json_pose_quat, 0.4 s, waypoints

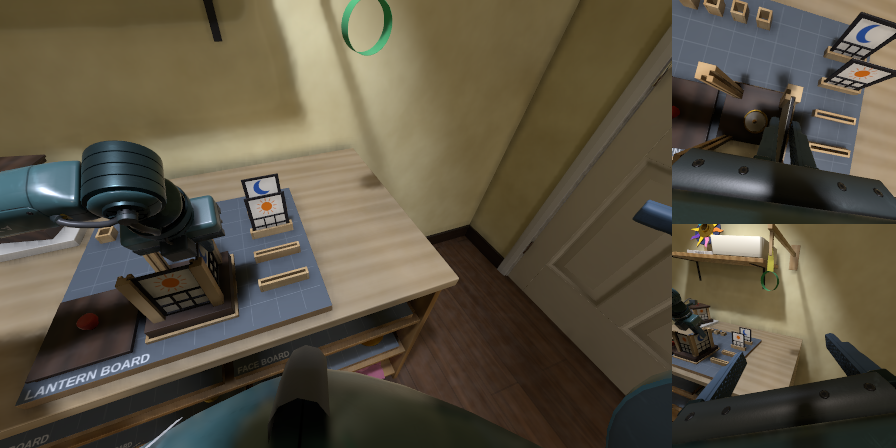R 278 -347 346, 87 48 -7, 48 -82 33, 110. L 424 194 143, 41 10 -91, 24 -97 1, 16. Base. Camera 111 -8 477, 72 -7 -69, -10 -100 0
{"right": {"position": [0.278, -0.347, 0.346], "rotation": [0.060, -0.668, -0.298, -0.679], "gripper": 0.110}, "left": {"position": [0.424, 0.194, 0.143], "rotation": [0.023, -0.969, -0.120, -0.215], "gripper": 0.016}, "base": [0.000, 0.000, 0.000]}

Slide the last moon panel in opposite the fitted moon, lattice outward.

{"left": {"position": [0.424, 0.191, 0.175], "rotation": [0.020, -0.970, -0.107, -0.216]}}
